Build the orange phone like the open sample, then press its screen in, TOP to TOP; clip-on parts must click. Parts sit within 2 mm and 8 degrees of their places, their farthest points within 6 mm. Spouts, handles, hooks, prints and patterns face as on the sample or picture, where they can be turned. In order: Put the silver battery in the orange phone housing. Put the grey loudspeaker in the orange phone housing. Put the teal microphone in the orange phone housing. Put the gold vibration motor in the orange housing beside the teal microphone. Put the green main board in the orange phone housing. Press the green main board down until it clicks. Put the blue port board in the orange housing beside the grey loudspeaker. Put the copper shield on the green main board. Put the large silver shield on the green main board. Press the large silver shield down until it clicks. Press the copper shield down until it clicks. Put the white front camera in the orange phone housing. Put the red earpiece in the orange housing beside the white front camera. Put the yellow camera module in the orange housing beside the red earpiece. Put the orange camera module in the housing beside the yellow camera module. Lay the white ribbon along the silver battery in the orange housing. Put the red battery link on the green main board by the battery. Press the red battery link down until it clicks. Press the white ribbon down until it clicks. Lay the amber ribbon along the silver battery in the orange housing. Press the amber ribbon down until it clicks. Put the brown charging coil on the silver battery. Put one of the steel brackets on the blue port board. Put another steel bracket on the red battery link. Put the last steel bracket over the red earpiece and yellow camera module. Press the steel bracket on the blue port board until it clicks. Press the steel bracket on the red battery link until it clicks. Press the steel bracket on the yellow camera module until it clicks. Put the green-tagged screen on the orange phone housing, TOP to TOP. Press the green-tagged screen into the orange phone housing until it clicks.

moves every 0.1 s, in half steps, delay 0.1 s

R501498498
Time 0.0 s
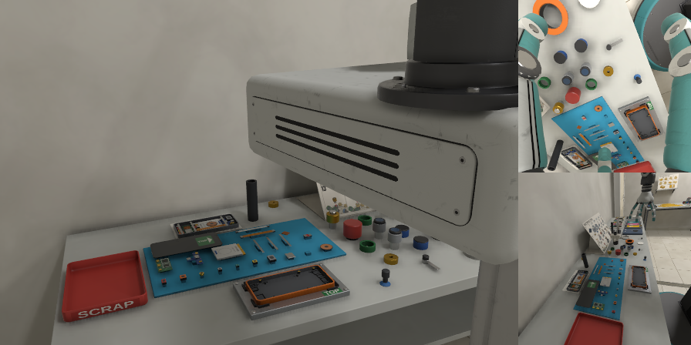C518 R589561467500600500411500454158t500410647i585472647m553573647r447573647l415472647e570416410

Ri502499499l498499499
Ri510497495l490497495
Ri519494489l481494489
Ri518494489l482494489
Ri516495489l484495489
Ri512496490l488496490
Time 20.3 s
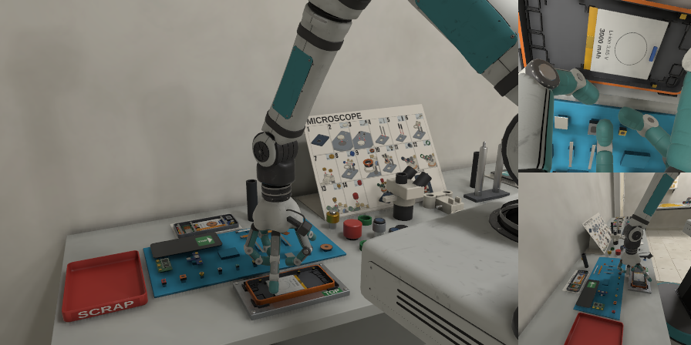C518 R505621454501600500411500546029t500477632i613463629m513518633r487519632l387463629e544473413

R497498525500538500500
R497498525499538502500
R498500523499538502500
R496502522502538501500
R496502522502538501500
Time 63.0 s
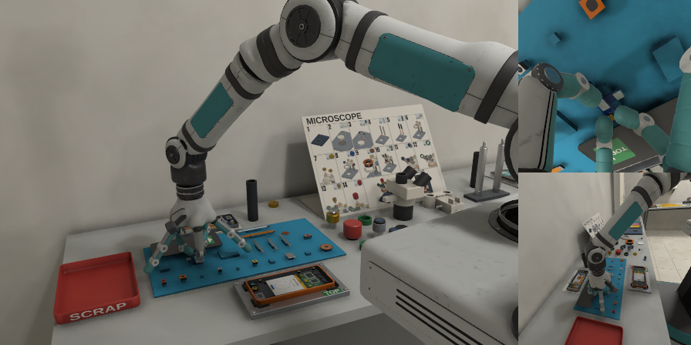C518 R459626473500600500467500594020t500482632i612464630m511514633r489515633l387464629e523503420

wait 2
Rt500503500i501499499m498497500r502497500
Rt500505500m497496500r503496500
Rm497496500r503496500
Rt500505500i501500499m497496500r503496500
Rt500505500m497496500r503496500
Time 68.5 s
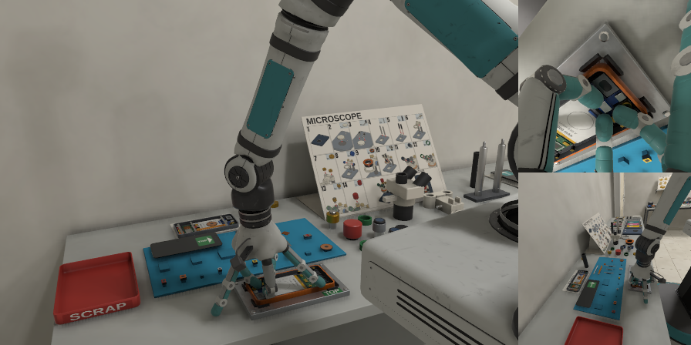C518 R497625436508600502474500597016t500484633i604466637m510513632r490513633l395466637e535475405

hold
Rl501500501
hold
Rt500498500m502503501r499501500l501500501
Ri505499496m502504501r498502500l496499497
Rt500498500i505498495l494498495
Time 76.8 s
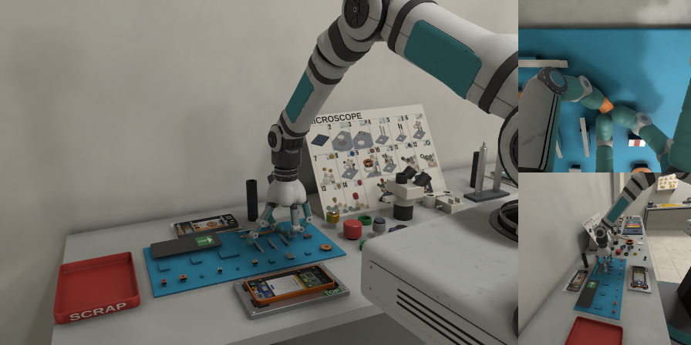C518 R512628504498600498582500443015t500485633i611464631m509513633r491512633l389464631e549497438

hold
Ri497501503l503501503
hold
Ri497501503l503501502
R502494501
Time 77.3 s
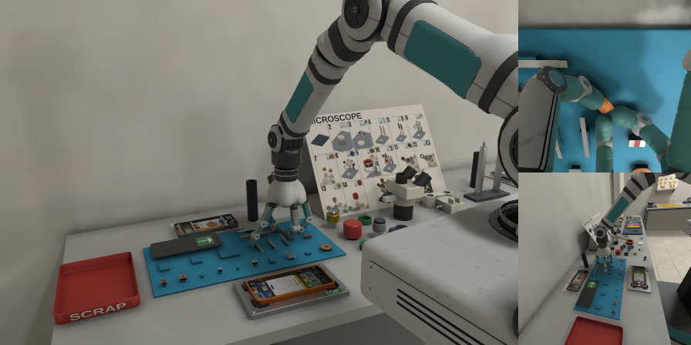C518 R512628504498600498582500443015t500485633i606465635m509513633r491513633l394466635e549497438

R502486501500498500500
R504472489500492500500
R508460469500480500500i501500499
R510462446500470500500
R513476426500466500500
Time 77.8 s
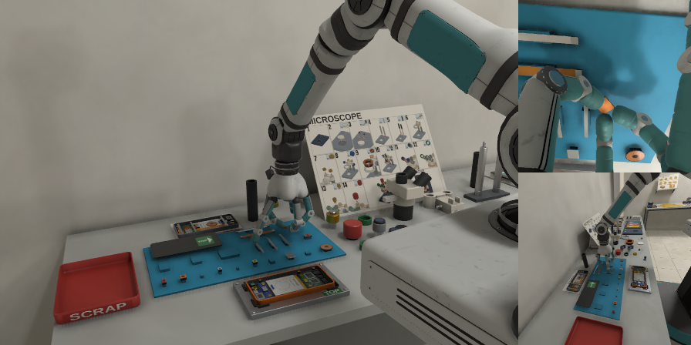C518 R513622499499600498588500452015t500485633i605466636m509513633r491512633l397466637e550492435

R516488414500464500500i499500501
R517494410500462500500
R519498411500462500500
R517498410497462501500i501500499
R517498410497462501500
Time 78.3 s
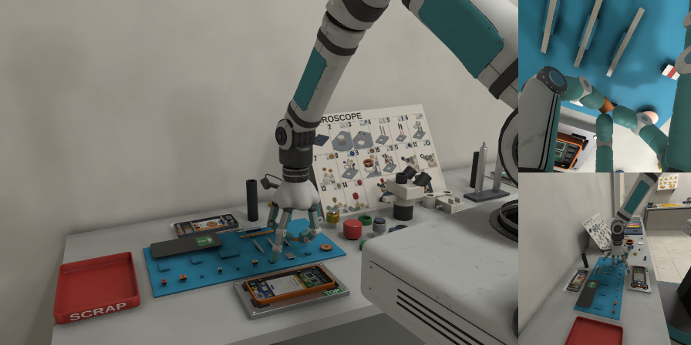C518 R517620476500600498599500485015t500485633i604466637m509513633r491512633l397467637e551478425

R517498410500462500500
R519500411500462500500i499500500
R519500411498464499500
R516504418498466499500
R514508430500470500500
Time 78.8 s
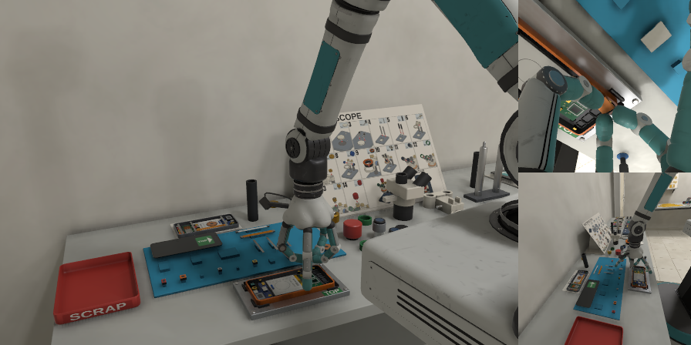C518 R521620452501600497598500520015t500485633i604466636m509513633r491512633l397467637e552470414

R512512451500480500500
R507514475498490499500
R503514493
R501510498
hold
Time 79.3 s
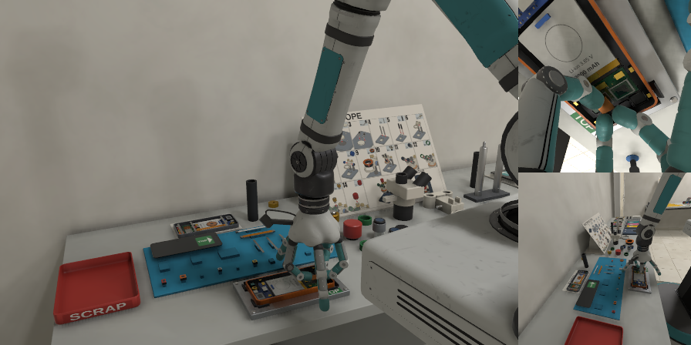C518 R523624443501600497594500533015t500485633i604466636m509513633r491512633l397467637e550469412

R503500499
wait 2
R503500499
hold
R503500499
hold
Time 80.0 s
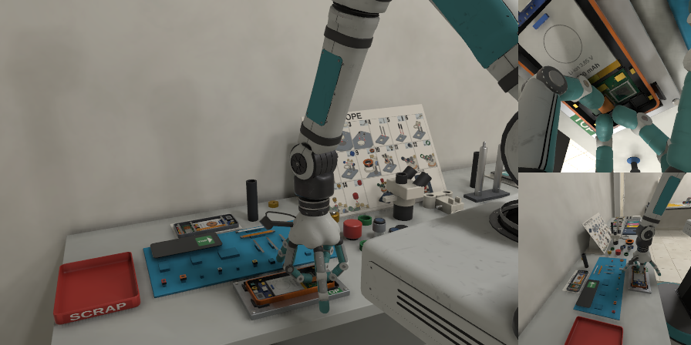C518 R523625443501600497595500533015t500485633i604466636m509513633r491512633l397467637e549469412

Ri500500501m499499499r501499500
hold
hold
Rt500501500i499500500r500500499
Rt500499500m500501500
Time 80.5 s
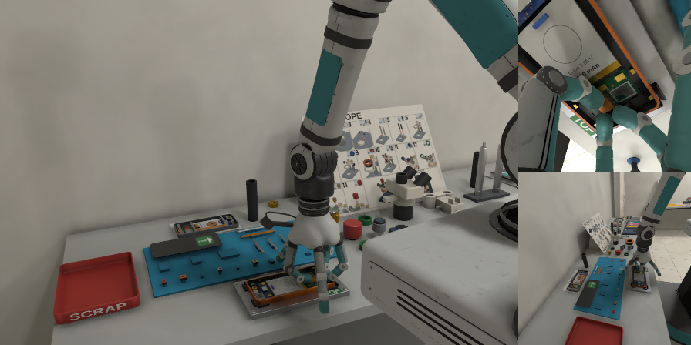C518 R523625443501600497595500533015t500485633i604466637m509513633r491512633l397466637e549469412

Ri498501501r499501500
Rt500498500i502500498m501501500
Rt500496500i506498495m502503500r498503500l497499498
Rt500496500i510497492m502503500r498503500l494498495
Ri510497492m502502500r498503500l493498494
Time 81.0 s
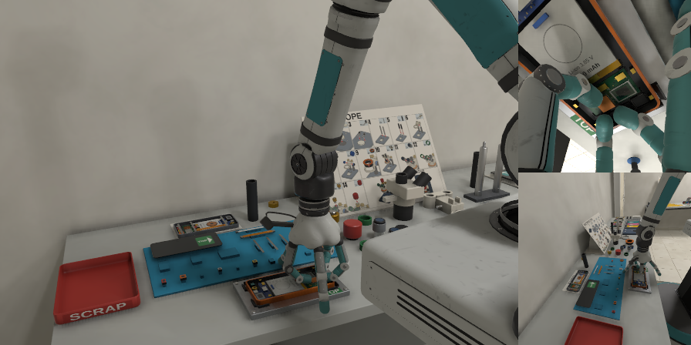C518 R523625443501600497595500533019t500482633i600467640m510515633r490514633l395466636e549469412

Ri509497493l494498495
hold
Ri506498495
hold
Ri503499497
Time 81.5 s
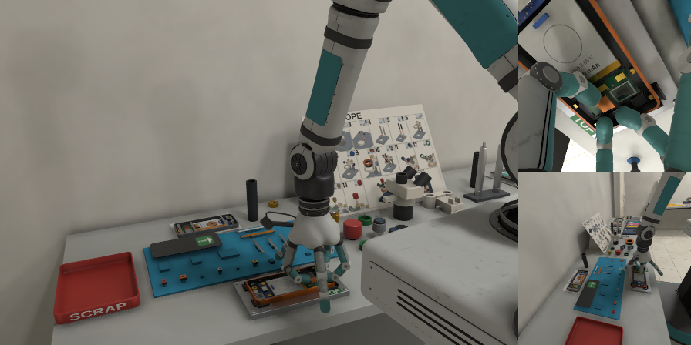C518 R523625443501600497595500533024t500480633i610464632m512516632r488516633l388464630e549469412

hold
Ri502499498
R502498501i501500498
R501488503
R498476512i503499498
R489474541
R477482572497500501500i504499496l499500499
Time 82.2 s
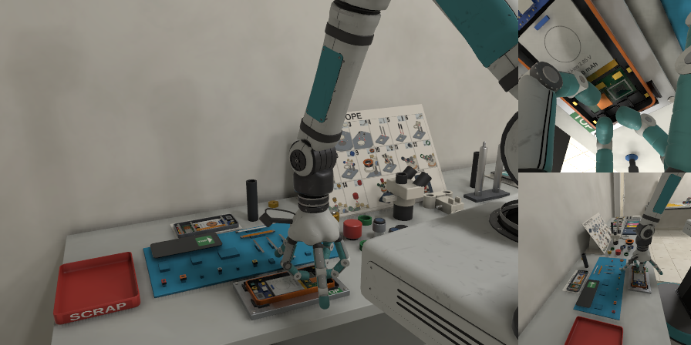C518 R523622444501600497595500533024t500480633i609465633m512516633r488516633l388464630e551468411

R469492593
R467500597496500499500
R472508584
R478516564500498500500
R488520536
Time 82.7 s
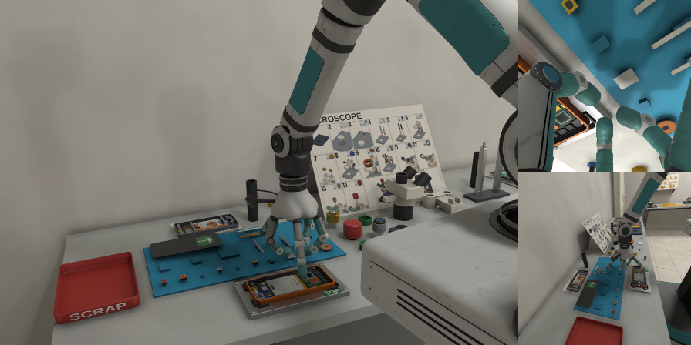C518 R515621467502600494594500533024t500480633i613464629m512516633r488516633l387464629e549476421

R497518514
R502512501
R503508499
hold
hold
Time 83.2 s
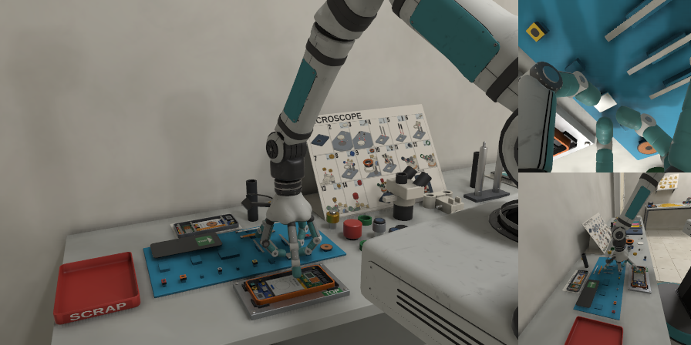C518 R513626472502600495594500534024t500480633i613464629m512516633r488516633l387464629e547482425

hold
R502500501500502500500
R502502501500504500500
hold
hold
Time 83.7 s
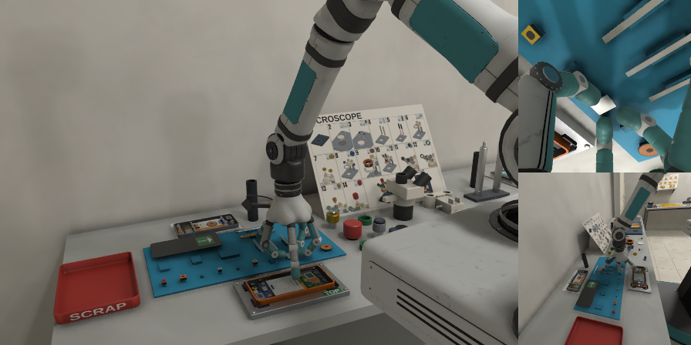C518 R513626472502600495595500532024t500480633i613464629m512516633r488516633l387464629e546482425

hold
Rt500504500m498497500r502497500
Rt500505500m497496500r503496500
Rt500505500r503496500
Rt500505500m497496500r503496500
Rt500501499m499499499r501499499
Rt500502498i498500502r501498498l502500502
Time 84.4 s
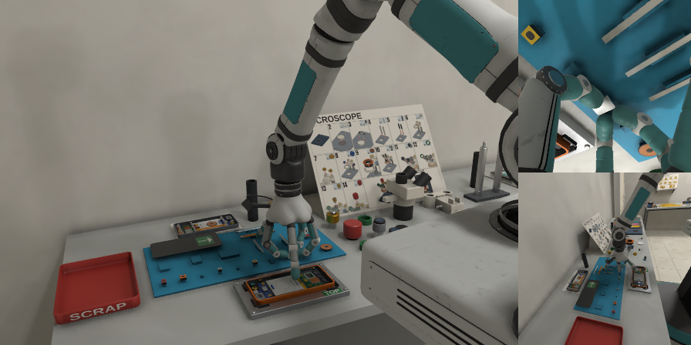C518 R513626472502600495595500532016t500484634i613464629m509513633r491513634l387464629e546482425

Ri496501504l503501503
Ri495501504l504501503
Rl505502504
hold
Ri498501502
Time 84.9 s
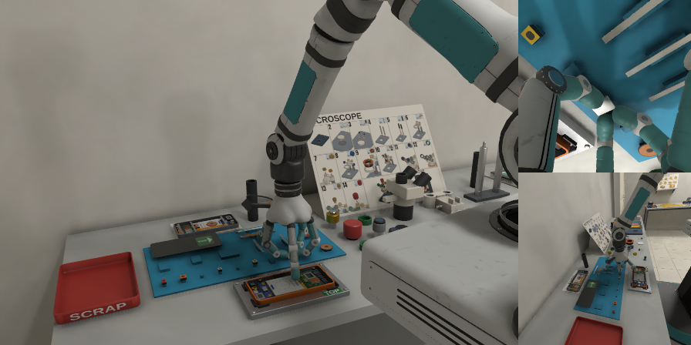C518 R513626472502600495595500532016t500484633i607465634m509513633r491513633l393465634e546482425

R503492499l502500502
R503482499
R509474482500498500500
R517470455500496500500
R526476431500494500500
R531488418498494499500
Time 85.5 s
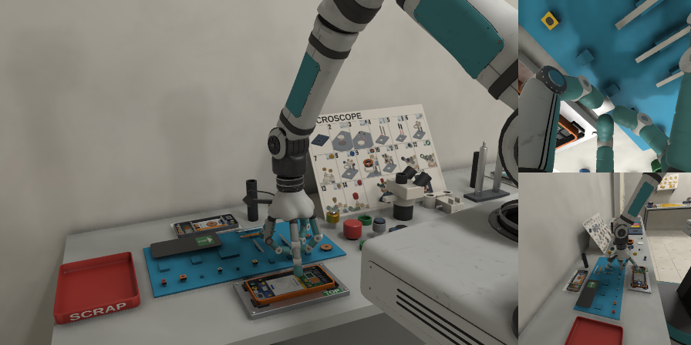C518 R514622467502600495594500533016t500484633i606466635m509513633r491513633l394465635e548477421

R530500421498494499500
R524508436
R518514458500498500500
R510516478
R505514491m500499500r499498499
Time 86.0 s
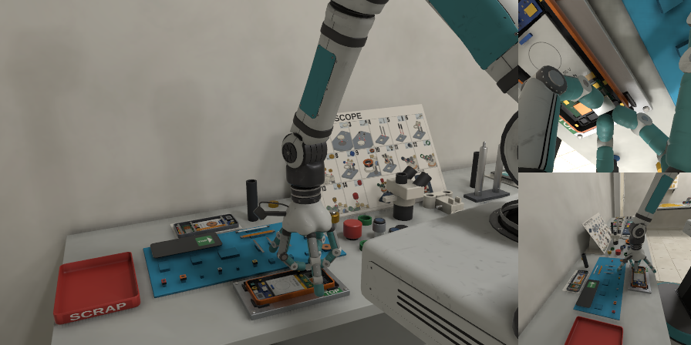C518 R521622450503600495593500537016t500484633i606466635m509513633r491513633l394465635e550471414

R501508498
R500504500
hold
hold
hold
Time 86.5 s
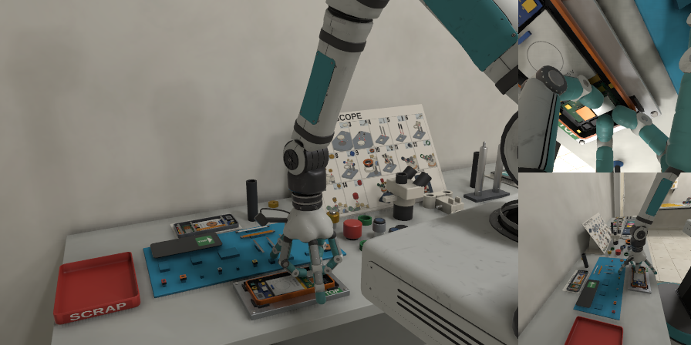C518 R521625449503600495593500537016t500484633i606466635m509513633r491513633l394465635e549472415

hold
hold
R503500499
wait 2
R503500499497502501500
hold
R504502500
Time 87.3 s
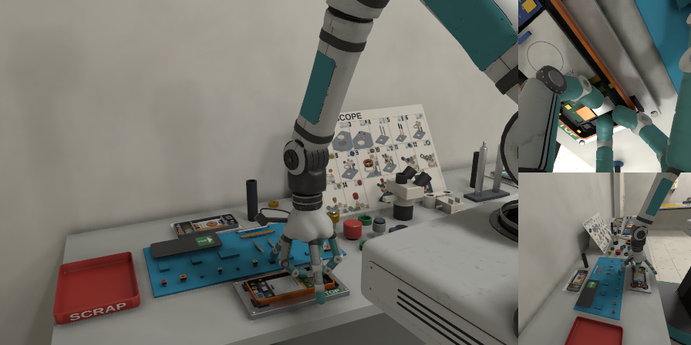C518 R521625449502600494593500536016t500484633i606466635m509513633r490513633l394465635e549472415

hold
hold
hold
R503500499504500501500
R501498498509498504500
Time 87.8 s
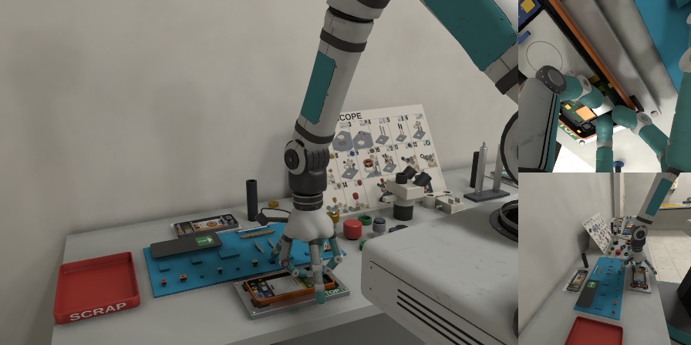C518 R521625449502600494593500537016t500484633i606466635m509513632r490513633l394465635e549472415

hold
hold
R503498499
hold
hold
R503498499500502500500
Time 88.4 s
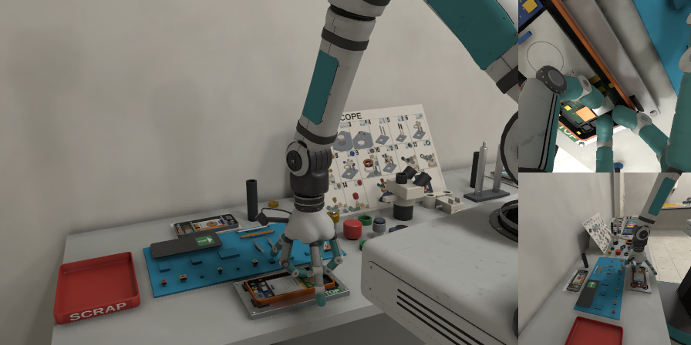C518 R521625449501600498593500537016t500484633i606466635m509513633r490513633l394465635e549471414

hold
hold
R504500501
R504502501500498500500
hold
hold
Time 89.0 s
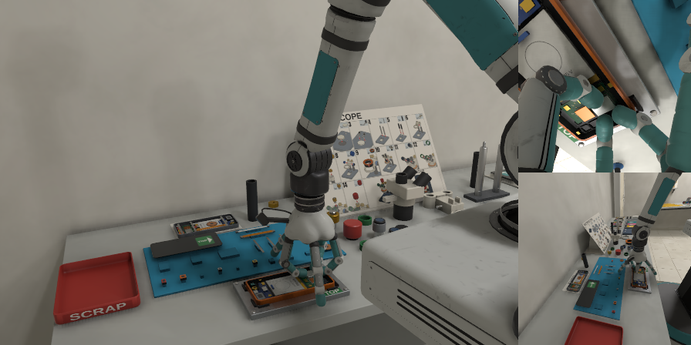C518 R521625449501600498593500537016t500484633i606466635m509513633r490513633l394465635e549471414

Rt500501499r500499500
Rt500501500r501500500
Rt500499500m500501500r500501500
Rm501501500r499501500
Rt500498500m501502500r498502500
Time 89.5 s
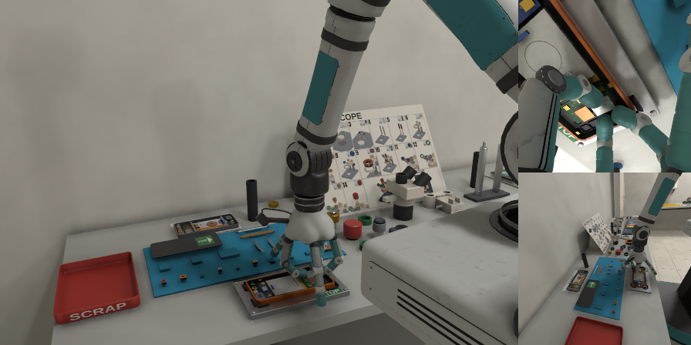C518 R521625449501600498593500537016t500484633i606466635m509513632r490513633l394465635e549471414

Rt500498500m502502501
Rt500496500m504505501r497504500
Rm504505501
Rm504506502r497504501
Rr498503501
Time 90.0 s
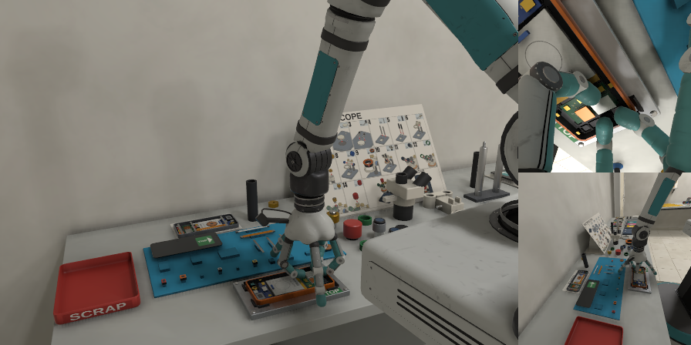C518 R521625449501600498593500537024t500479633i606466635m511515631r488516632l394465635e549471414

Rm503504502
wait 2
R503496499t500496500i503499497m506507503r496505501l497499497
R503490499t500493499i505498496m508510502r494509500l495499496
R502484501502500501500t500490499i506498495m510513501r494509500l494498495
R504478501503500497500t500489503m512514504r495508504
R508468501504502491500t500490506i502499498m506508507r495507508l497499498
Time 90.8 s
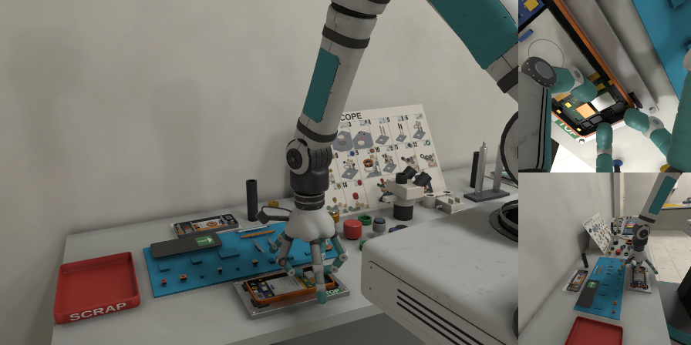C518 R521623449501600499593500537043t500473633i610464632m518525633r482524633l390464632e550470413

R516460502505504487500t500489511m503505510r494508512
R529468507508504486500t500489511m502504510r494508510
R539480510508504486500t500491508i502500498m502503507l499500499
R534490511504504489500
R525496507504502491500i502499498
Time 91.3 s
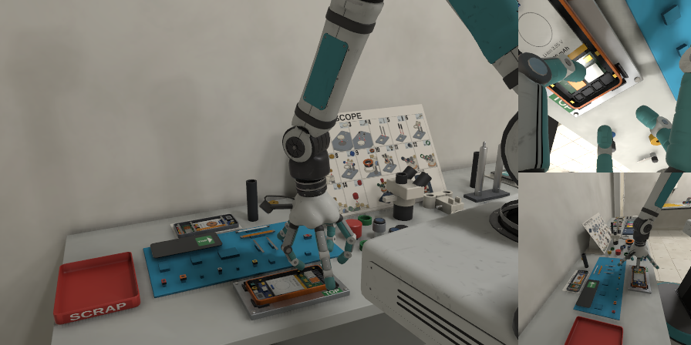C518 R527616450512599504593487534073t500456646i611464631m526537646r474536646l389464631e553466408

R518502503i503499497
R515504501
R510504502i501499499
R506504500i501499499
R503504499
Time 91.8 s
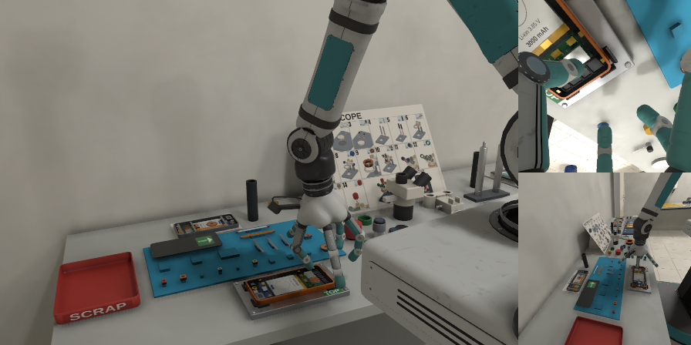C518 R531616452516599505593483533076t500454647i612464630m527537647r473537646l389464631e553466409

Ri501500499
R502500501
hold
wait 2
R503500499
R503504499
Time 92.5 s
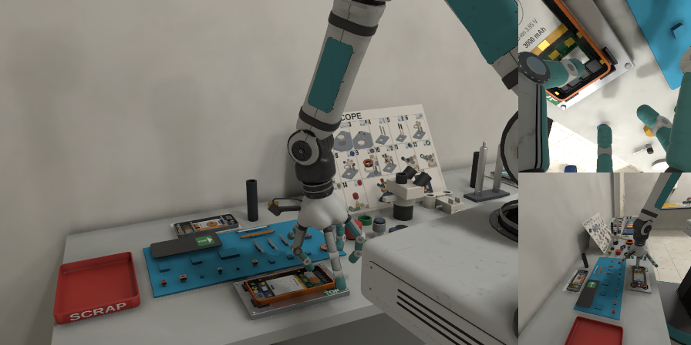C518 R532617452516599505593483533076t500454647i611464631m527537647r473537646l389464631e553466410

R503506499
R500506500
R501506498
R503506499
R503506499
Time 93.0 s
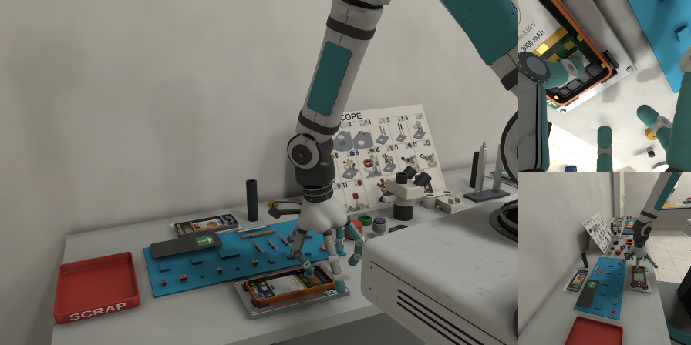C518 R531619452516599505593483533076t500454647i611464631m527537647r473537646l389464631e552467411

R503508499500502500500
R504512500
R504514501
R504512501
hold
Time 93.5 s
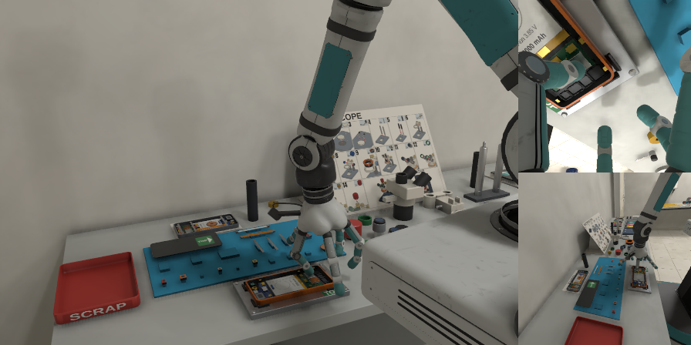C518 R531620452514599505593485533074t500456646i611464631m527537647r473537646l389464631e552468412

Rt500497501
Rt500496502
hold
Rt500496502
R506498500t500495502
R508484497
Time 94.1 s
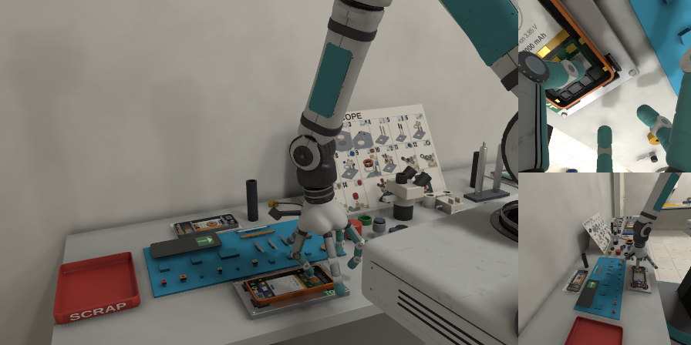C518 R531620452514599505593485533075t500455646i611464631m527537647r473537646l389464631e552468412

R509482482
R511486470t500501500
R512494475t500502499
R508502486t500503499
R504506495
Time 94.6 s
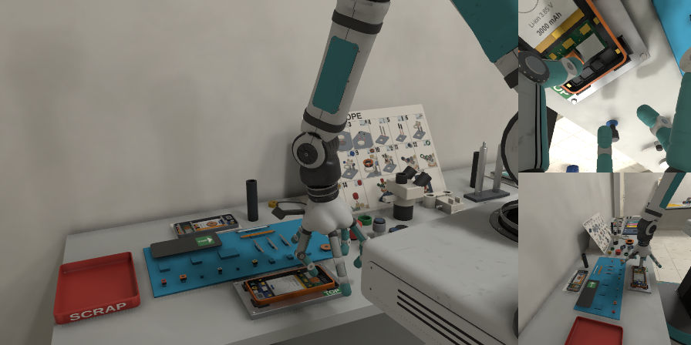C518 R533617447516599505593483532076t500453647i611464631m527537647r473537646l389464631e553465408

R503506499
R503506499
R503506499
R503506499
R502508501
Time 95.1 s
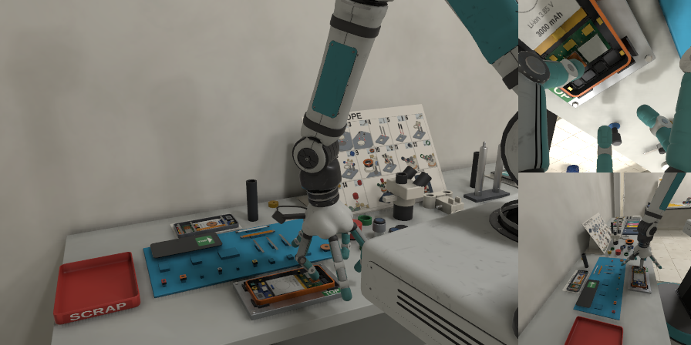C518 R533619447516599505593483532075t500455646i611464631m527537647r473537646l389464631e552466409

R502512501
R503512499t500498501
R504512500
R506510500t500496502
R506504500
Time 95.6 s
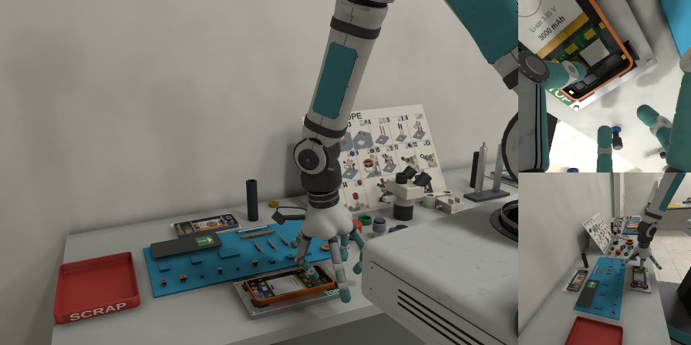C518 R533620447514599505593485533074t500457645i611464631m527537647r473537646l389464631e552466410

R506500500501500496500t500495502
R504492500t500495502
R503484499
R503486499t500499501
Rt500502499
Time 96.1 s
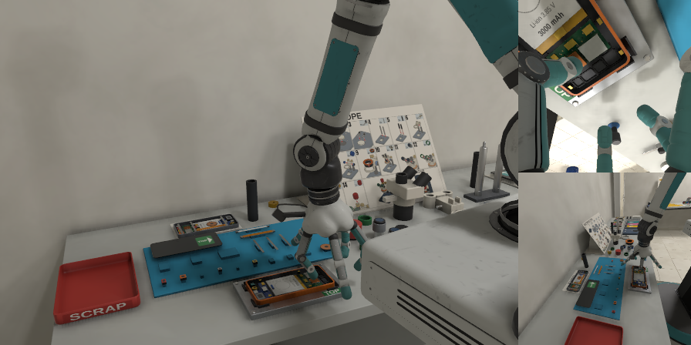C518 R533618447515599505593484533077t500452648i611464631m527537647r473537646l389464631e553465408

hold
hold
R495496502t500504498m498497498r502498499
R484494503t500507494m496494494r504495495
R461496507499500502500t500510490m494492490r506492491
R443498510500500506500t500511488m494491488r506491488
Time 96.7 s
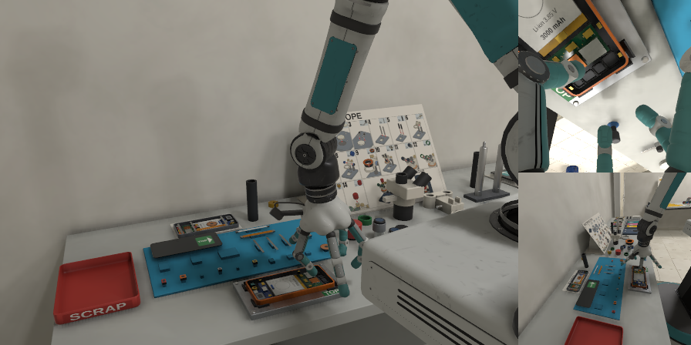C518 R531617447516599506593483533069t500457645i611464631m525534645r475535645l389464631e552465408

R426498515499500508500t500511491m494491491r506491490
R415496515499500508500t500509495m494491495r506492494
R413498516499500508500t500506499m494491498r506491498
R412498518499500508500m494492500r506491500
R412498518499500508500t500503500m493492500r507491500
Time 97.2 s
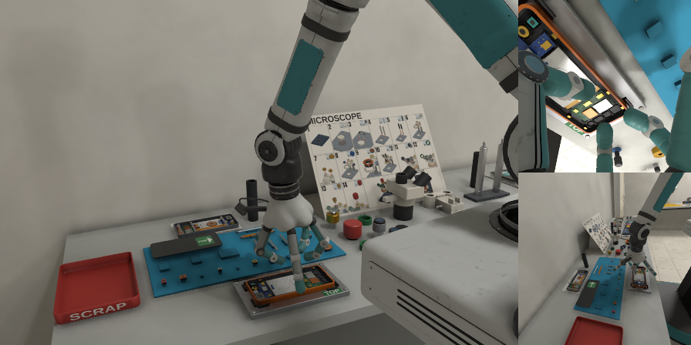C518 R508617451510599505594489533035t500473633i611464631m515520633r485520633l389464631e543471409

R413498516499500508500t500505500m497496500r503496500
R413500516501500509500t500506500m497496500r503496500
R413502516501500509500t500505500
R417508516499500508500t500505500m499498500
R427514513499500508500t500505500
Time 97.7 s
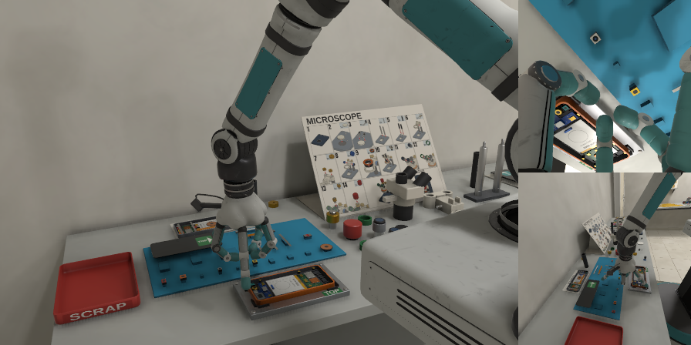C518 R486617456504600504594495533020t500479633i611464631m510514633r490514633l389464631e535478410

R452524509500500506500t500502498i501500499m498498498r502498498l499500499
R475528503500500506500t500504496i499500501m497496496r503496496l501500501
R493524502t500501500i502499498m500500499r500500499l498499498
R500514500m501501501r499501501
R503508499l498499498
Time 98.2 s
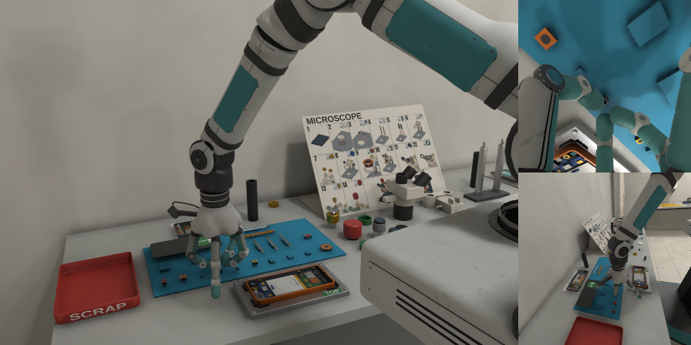C518 R473624458499600503594500533011t500485630i611464631m508510631r492510631l389464631e529486413

R503504499i501500499
R503502499
hold
hold
hold
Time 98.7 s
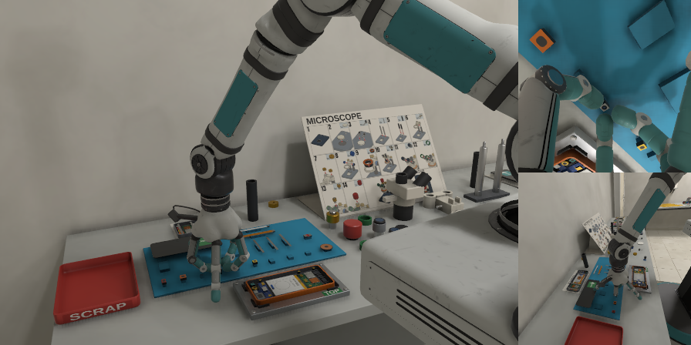C518 R473626458499600503594500533014t500484632i613463629m509512632r491512632l387463629e528487413

Rt500503500m498497500r502497500
Rt500505500m497496500r503496500
Rt500505500
Rt500505500m497496500r503496500
Rt500505500m497496500r503496500
Rt500505500m496496500r504496500
